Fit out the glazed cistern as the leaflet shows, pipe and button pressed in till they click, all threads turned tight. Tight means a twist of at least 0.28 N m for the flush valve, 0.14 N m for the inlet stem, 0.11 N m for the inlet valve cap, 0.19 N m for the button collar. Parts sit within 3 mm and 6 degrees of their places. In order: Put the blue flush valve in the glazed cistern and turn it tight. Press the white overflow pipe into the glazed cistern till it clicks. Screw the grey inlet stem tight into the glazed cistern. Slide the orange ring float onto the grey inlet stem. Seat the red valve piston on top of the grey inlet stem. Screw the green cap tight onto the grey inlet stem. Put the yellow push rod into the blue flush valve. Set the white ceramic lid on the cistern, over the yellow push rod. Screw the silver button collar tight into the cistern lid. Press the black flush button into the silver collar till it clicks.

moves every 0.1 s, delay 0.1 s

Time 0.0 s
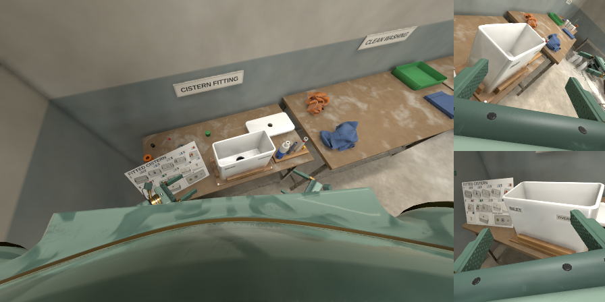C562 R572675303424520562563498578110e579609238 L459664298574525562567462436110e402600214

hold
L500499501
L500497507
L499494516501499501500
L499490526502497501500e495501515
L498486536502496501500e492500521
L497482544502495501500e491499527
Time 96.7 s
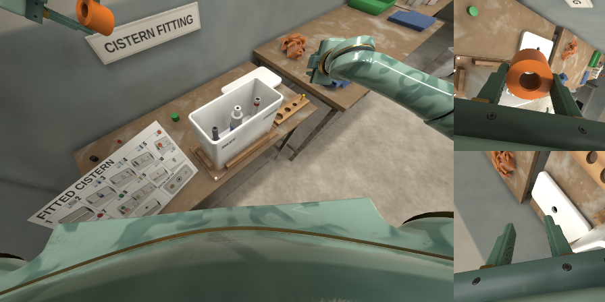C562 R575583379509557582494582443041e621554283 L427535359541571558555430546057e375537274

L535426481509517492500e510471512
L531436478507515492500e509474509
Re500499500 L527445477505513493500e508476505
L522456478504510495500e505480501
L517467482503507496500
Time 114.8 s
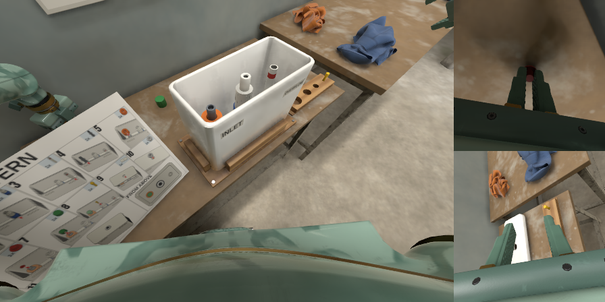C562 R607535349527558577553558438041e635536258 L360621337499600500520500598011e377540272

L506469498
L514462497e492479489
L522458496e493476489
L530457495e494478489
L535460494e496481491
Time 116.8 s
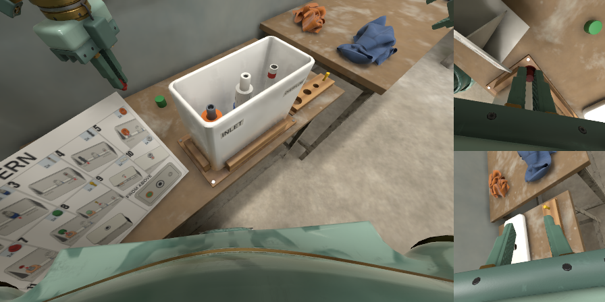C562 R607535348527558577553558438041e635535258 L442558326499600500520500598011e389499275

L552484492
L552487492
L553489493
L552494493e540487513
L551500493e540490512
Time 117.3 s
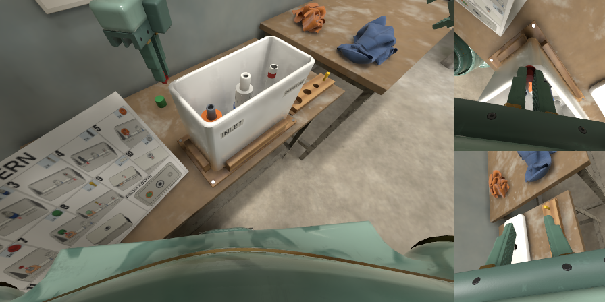C562 R607535348527558577553558438041e635536258 L470551322499600500520501598011e407489282

L544508494
L536516495
L524523497
L515525498
L507522499
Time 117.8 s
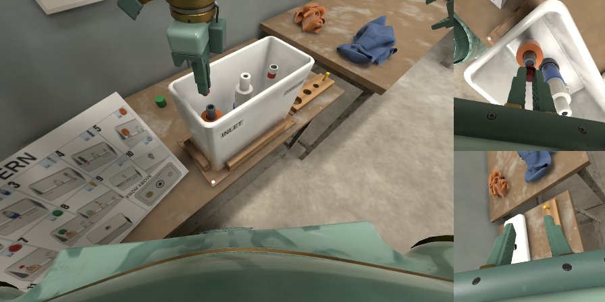C562 R607535348527558577553558438041e635536258 L489559319499600500520501598011e424489289

L502516499
L500508499
hold
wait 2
L499500500
L499503501
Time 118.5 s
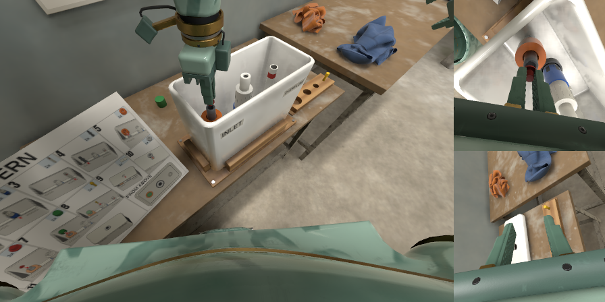C562 R607535348527558577553558438041e635536258 L490565319500600500520500598011e426492291

L499505501
L500505501
L500504500
L500505500
L500505500
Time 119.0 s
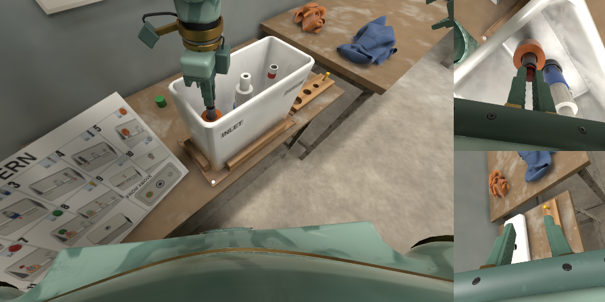C562 R607535348527558577553558438041e635536258 L490567320500600500520500598011e426494292

L500505499
L500504499
L500504499
L500504500
L500505500
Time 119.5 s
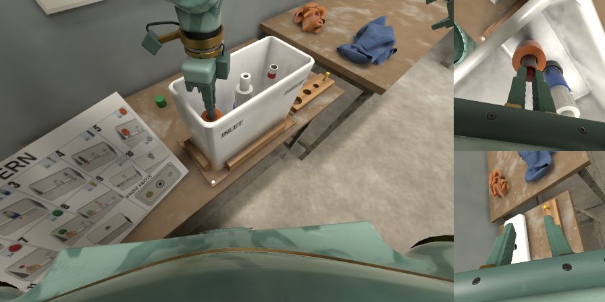C562 R607535348527558577553558438041e635536258 L490570320500600500520500598011e426495293

L500500500
hold
hold
hold
hold
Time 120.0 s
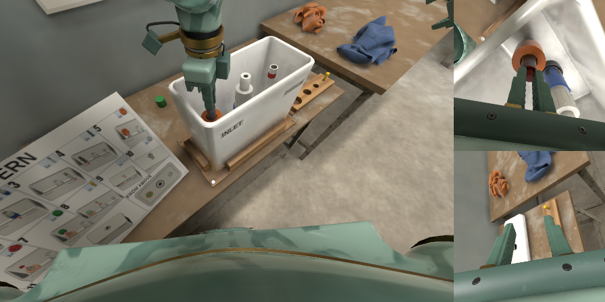C562 R607535348527558577553558438041e635536258 L490570320500600500520500598011e426495293

hold
L499499499500500500518
L499498499
hold
hold
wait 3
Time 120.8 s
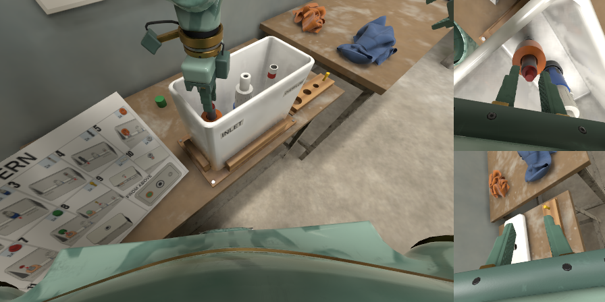C562 R607535348527558577553558438041e635536258 L490569320499600500520500598029e426495293

L500495499
L500489499
L500482499
L500476500500500500536
L500473500
L500475499
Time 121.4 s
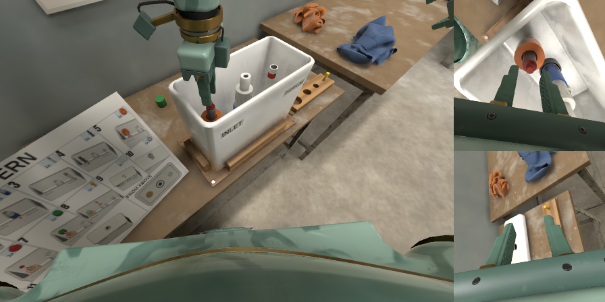C562 R607535348527558577553558438041e635536258 L490562320500600500520500598046e426492291

L500480499
L500486499
hold
L500498500
hold
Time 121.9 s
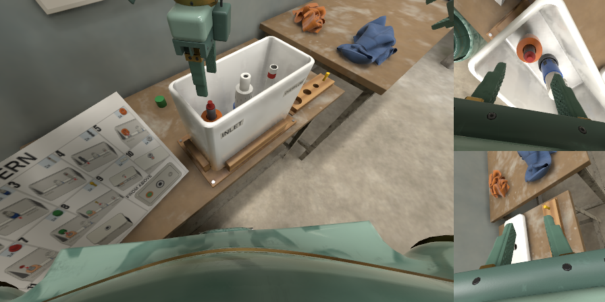C562 R607535348527558577553558438041e635536258 L490553320500600500520500598065e426488288

hold
hold
L500499499
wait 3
B501498500
B505494500
L500500499 B510488500
B514481500
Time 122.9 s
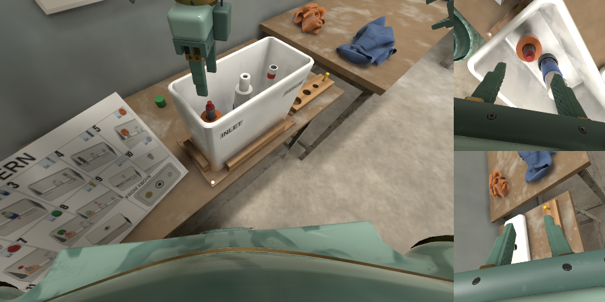C562 R607535348527558577553558438041e635536258 L490553320500600500520500598065e426488289

B517476500
B520473499
B522472499
B522472500
B520474500
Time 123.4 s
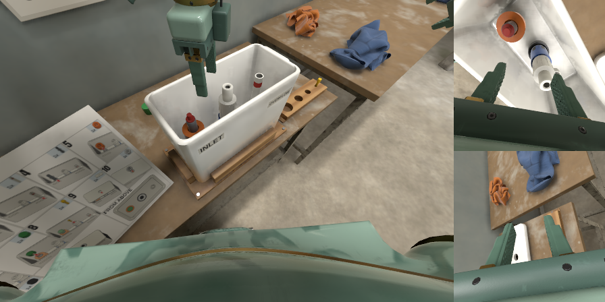C562 R607535348527558577553558438041e635536258 L490553319500600500520500598065e426488288

B517477499
B513483499
B508488500
hold
hold
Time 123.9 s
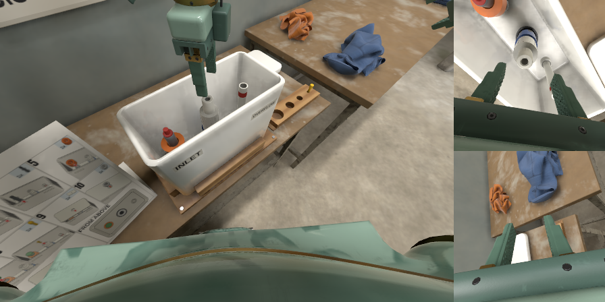C562 R607535348527558577553558438041e635535257 L490553319499600500520501598065e425488288

hold
hold
hold
hold
hold
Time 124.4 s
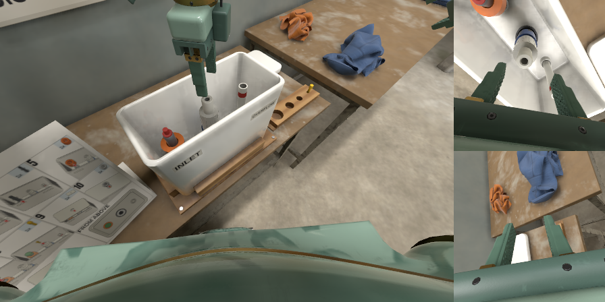C562 R607535348527558577553558438041e635535257 L490553319500600500520500598065e426488288

L496497501500498500500
L490495503500495500500
L481496507500492500500
L473499510500489500500
L464504515500488500500
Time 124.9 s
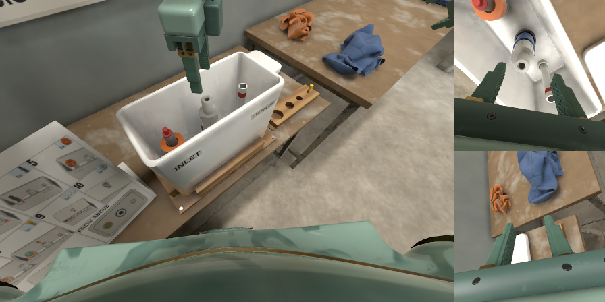C562 R607535348527558577553558438041e635536258 L486552321500600500513500599065e423487287

L457507518500488500500
L453509519500489500500
L452510519500489500500e473509493
L451511519501488500500
L451511519501488501500
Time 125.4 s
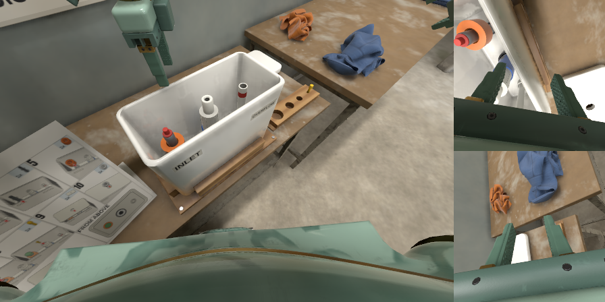C562 R607535348527558577553558438041e635535258 L464556331500600499491501600065e409492285

L452513519500488501500
L453514520500488500500
L453516520500489500500e480523499
L454518518500489500500
L455522518501488501500
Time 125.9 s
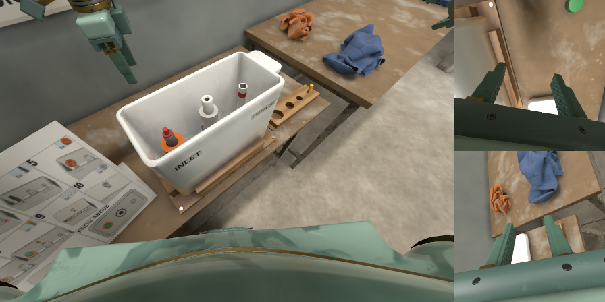C562 R607535348527558577553558438041e635536258 L438563342500600499470501595065e397500283

L457525518501488501500
L460530516500488500500
L463534515500488500500
L468538514501489500500
L473542512501489500500
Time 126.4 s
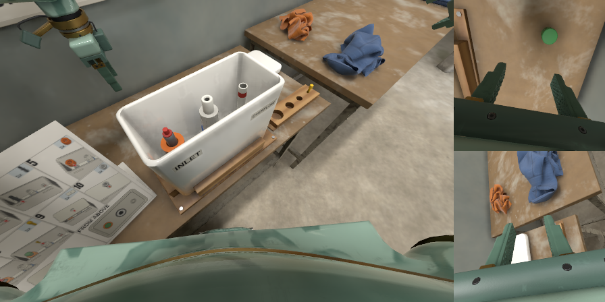C562 R607535348527558577553558438041e635535258 L415578351500600499449501586065e391512284

L479545509501488501500
L485545507501488501500
L492540504501489500500
L496534502501489500500
L499524502501491500500
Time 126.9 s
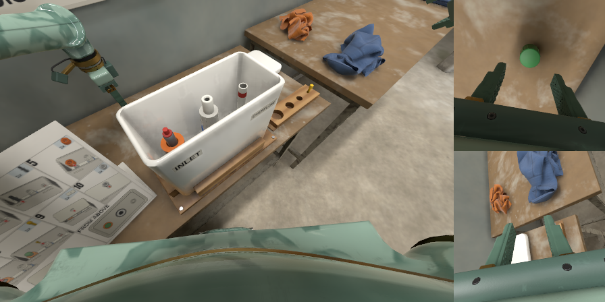C562 R607535348527558577553558438041e635535258 L404602355500600499432501573065e392526287

L500515501501494500500
L501507500
L501502499500499500500
hold
hold
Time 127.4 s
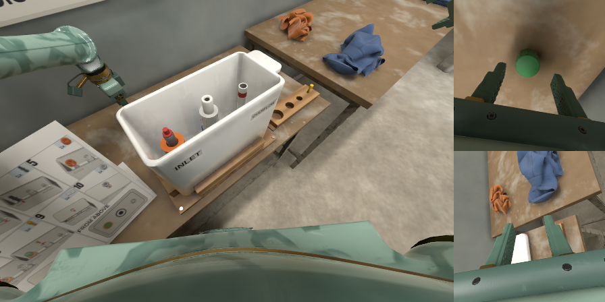C562 R607535348527558577553558438041e635535258 L404610356500600500425500566065e393530288

L501502500
L502507500
L502514499
L501518499
L500521499
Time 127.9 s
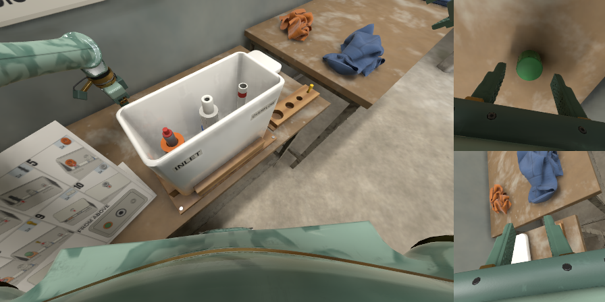C562 R607535348527558577553558438041e635536258 L405614356500600500425500566065e393532289

L500520500
L500516500
L500510500
L500505499
hold
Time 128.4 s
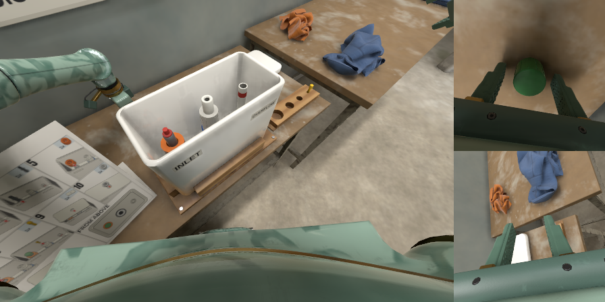C562 R607535348527558577553558438041e635536258 L405622356500600500425500566065e395538290

hold
L500499500500500500460
L500499500500500500460
L500499499500500500460
L500499499500500500490
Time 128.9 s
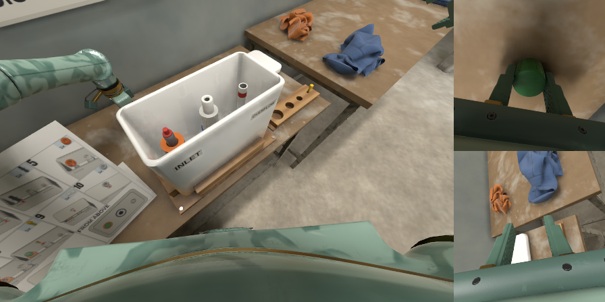C562 R607535348527558577553558438041e635536258 L405623356500600500425500566039e395538290

L500499500501500500490
L500499500501500500490
L500499500500500500500
hold
L500500499
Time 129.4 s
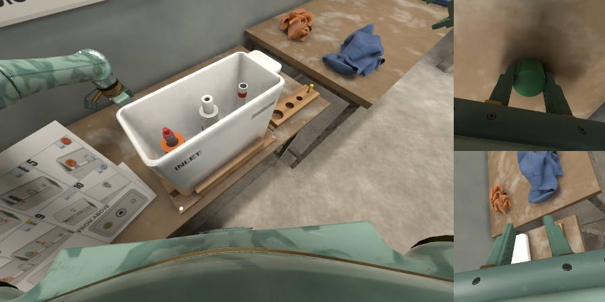C562 R607535348527558577553558438041e635536258 L405622356500600500425500566038e395538290

hold
hold
hold
L500494500500497500500
L500487500500494500500
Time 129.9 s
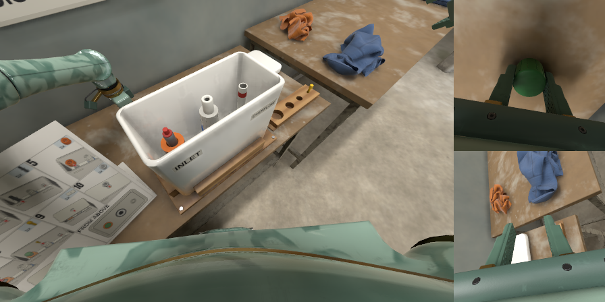C562 R607535348527558577553558438041e635536258 L405622356500600500425500566038e395538290

L501477499500491500500
L501469498500488500500
L502459498500487500500e495473496
L503453496500487500500
L506448494499486500500e493474491
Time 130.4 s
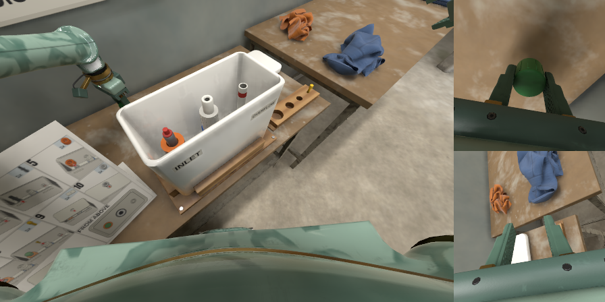C562 R607535348527558577553558438041e635536258 L405606355500600501413499550038e392529288

L507447492499486499500
L509448491500487499500
L513449488500487500500
L517451485499487500500
L521452482499486500500e498476488
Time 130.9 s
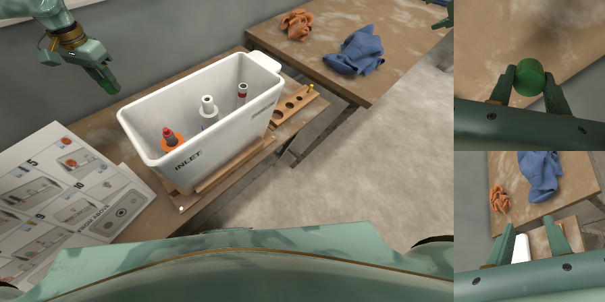C562 R607535348527558577553558438041e635536258 L410579351500600501403499526038e389515282

L524457477499487500500
L528462474499487499500
L532468471499486499500
L535474468499486500500
L538481465499487500500e502483490
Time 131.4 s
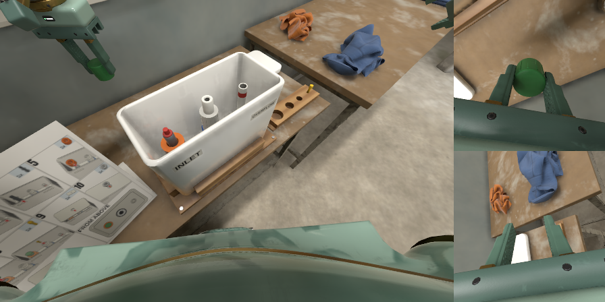C562 R607535349527558577553558438041e635536258 L425559338500600501400500501038e388501275

L539487465499487499500
L540491464500487499500
L541494463500487499500e508485496
L542497462499486499500e509489500
L541499464499486499500e514486501
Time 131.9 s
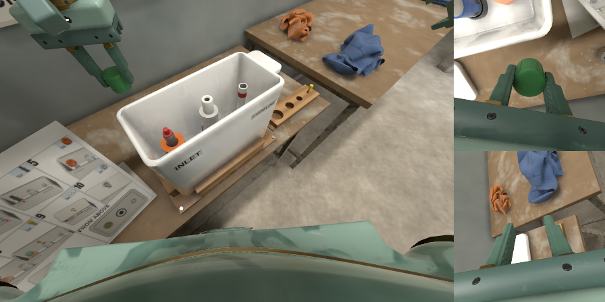C562 R607535349527558577553558438041e635536258 L445553319500600501403500476038e390492271

L540502465499487500500e517484502
L538505466499487500500e516491507
L531510471500487499500e514496509
L523515479500487499500
L515516487499489499500
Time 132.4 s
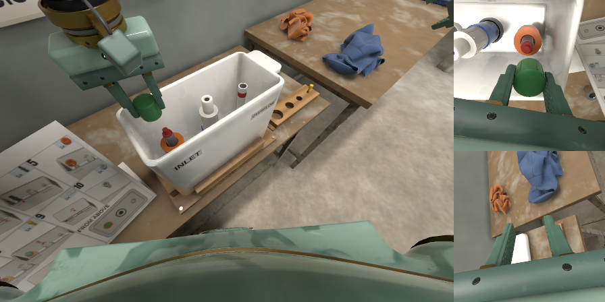C562 R607535349527558577553558438041e635536258 L464556302499600501412499453038e398486273

L507513494499493499500
L502507498500496499500
hold
hold
hold
